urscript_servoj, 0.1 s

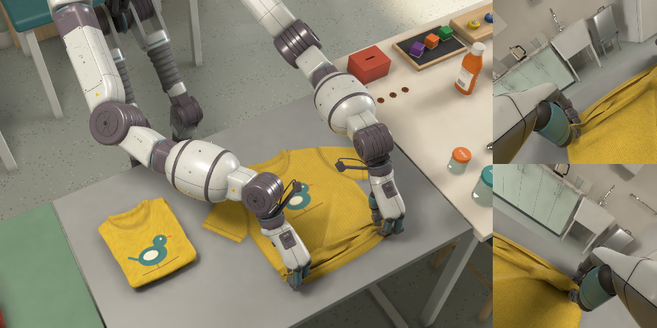R joints 88 10 -51 53 24 -62 38, 1013 -56 21, 2 0 -100, 100 -6 2, 0, tips 22 51 152, 30 72 154, 6 71 154. L joints 84 16 -32 50 29 -59 11, 1027 227 21, 1 0 -100, -100 6 -1, 0, tips 22 -50 152, 30 -70 154, 6 -68 153. Torso joints 420. Base. Camera 1600 -558 1432, -53 33 -78, 53 85 -1
servoj([1.5341, 0.1830, -0.8980, 0.9197, 0.4271, -1.0821, 0.6719]) # right
rq_move(255) # right
set_thumb([0.022, 0.051, 0.152]) # right
set_index([0.030, 0.072, 0.154]) # right
set_middle([0.006, 0.071, 0.154]) # right
servoj([1.4620, 0.2867, -0.5649, 0.8762, 0.4991, -1.0357, 0.1845]) # left
rq_move(255) # left
set_thumb([0.022, -0.050, 0.152]) # left
set_index([0.030, -0.070, 0.154]) # left
set_middle([0.006, -0.068, 0.153]) # left
set_torso([0.420])
set_base([0.000, 0.000, 0.0000])

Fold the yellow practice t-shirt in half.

servoj([1.5345, 0.1813, -0.8980, 0.9146, 0.4278, -1.0795, 0.6708]) # right
set_thumb([0.025, 0.078, 0.140]) # right
set_index([0.029, 0.053, 0.146]) # right
set_middle([0.006, 0.061, 0.150]) # right
servoj([1.4631, 0.2855, -0.5654, 0.8710, 0.4990, -1.0331, 0.1825]) # left
set_thumb([0.026, -0.077, 0.139]) # left
set_index([0.030, -0.051, 0.146]) # left
set_middle([0.007, -0.061, 0.149]) # left
set_base([0.000, 0.000, 0.0001])
